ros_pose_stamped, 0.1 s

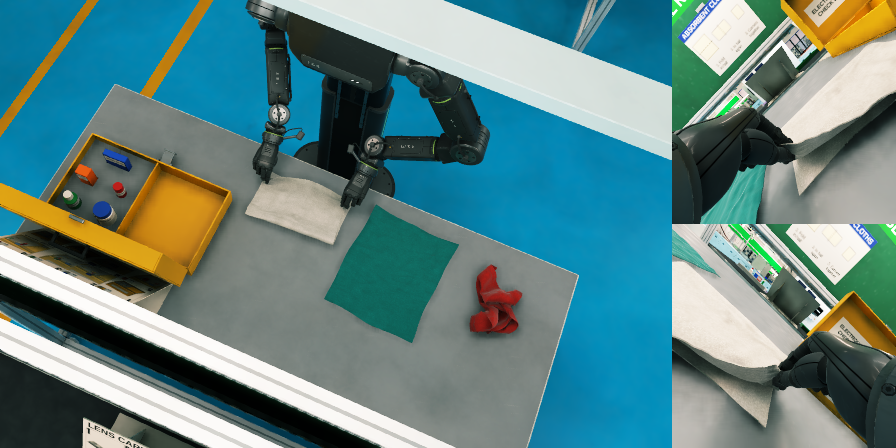R 284 -135 33, 42 5 -90, 90 10 43, 0, tips 13 36 106, 16 45 106, 4 34 103, -9 36 47, -18 35 43. L 260 119 33, 42 -4 -91, -90 9 -42, 0, tips 13 -38 105, 21 -42 105, 5 -37 105, -9 -36 47, -18 -35 42. Base. Camera 1054 310 1894, -36 -10 -93, -40 92 6
right_pose: {position: {x: 0.2844, y: -0.1353, z: 0.0329}, orientation: {x: 0.650, y: 0.727, z: 0.163, w: 0.146}}
right_gripper: {position: 0.0000}
right_thumb: {thumb_x: 0.0126, thumb_y: 0.0358, thumb_z: 0.1056}
right_index: {index_x: 0.0163, index_y: 0.0449, index_z: 0.1062}
right_middle: {middle_x: 0.0045, middle_y: 0.0341, middle_z: 0.1033}
right_ring: {ring_x: -0.0086, ring_y: 0.0362, ring_z: 0.0469}
right_little: {little_x: -0.0185, little_y: 0.0353, little_z: 0.0427}
left_pose: {position: {x: 0.2602, y: 0.1193, z: 0.0325}, orientation: {x: -0.655, y: 0.724, z: -0.160, w: 0.146}}
left_gripper: {position: 0.0000}
left_thumb: {thumb_x: 0.0131, thumb_y: -0.0375, thumb_z: 0.1051}
left_index: {index_x: 0.0213, index_y: -0.0417, index_z: 0.1055}
left_middle: {middle_x: 0.0050, middle_y: -0.0369, middle_z: 0.1048}
left_ring: {ring_x: -0.0088, ring_y: -0.0357, ring_z: 0.0470}
left_little: {little_x: -0.0183, little_y: -0.0348, little_z: 0.0425}
base: {forward: 0.0000, left: 0.0000, turn_left: 0.000}

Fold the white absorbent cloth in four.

right_pose: {position: {x: 0.2837, y: -0.1354, z: 0.0323}, orientation: {x: 0.651, y: 0.727, z: 0.163, w: 0.146}}
right_gripper: {position: 0.0005}
right_thumb: {thumb_x: 0.0158, thumb_y: 0.0621, thumb_z: 0.0944}
right_index: {index_x: 0.0164, index_y: 0.0292, index_z: 0.0996}
right_middle: {middle_x: 0.0036, middle_y: 0.0288, middle_z: 0.0996}
right_ring: {ring_x: -0.0091, ring_y: 0.0357, ring_z: 0.0472}
right_little: {little_x: -0.0181, little_y: 0.0354, little_z: 0.0429}
left_pose: {position: {x: 0.2595, y: 0.1198, z: 0.0322}, orientation: {x: -0.655, y: 0.724, z: -0.160, w: 0.146}}
left_thumb: {thumb_x: 0.0151, thumb_y: -0.0602, thumb_z: 0.0945}
left_index: {index_x: 0.0168, index_y: -0.0306, index_z: 0.1004}
left_middle: {middle_x: 0.0037, middle_y: -0.0285, middle_z: 0.0991}
left_ring: {ring_x: -0.0090, ring_y: -0.0358, ring_z: 0.0468}
left_little: {little_x: -0.0177, little_y: -0.0340, little_z: 0.0430}
base: {forward: 0.0000, left: -0.0001, turn_left: 0.000}
